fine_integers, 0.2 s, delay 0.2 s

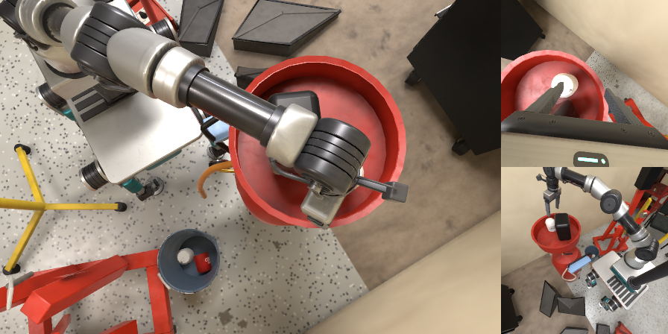R 656 325 1267, 20 15 -97, 50 -87 -3, 102. Camera 624 166 1963, -14 7 -99, 51 86 -1
65575,32469,126709,-29304,-7714,-3606,10181

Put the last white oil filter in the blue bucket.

61956,37284,124829,-29077,-9663,-2927,10181
